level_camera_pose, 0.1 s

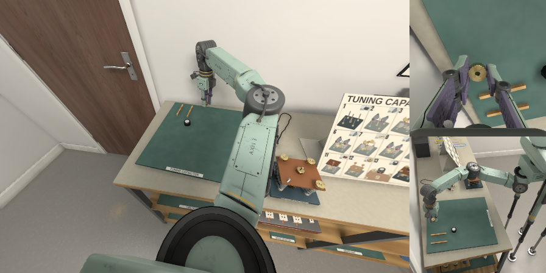R 6 422 637, 0 100 1, -53 0 -85, 24. Base. Camera 495, 0 74 67, 100 0 0
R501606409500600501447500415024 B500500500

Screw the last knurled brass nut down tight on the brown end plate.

R507600400500600500452500412016
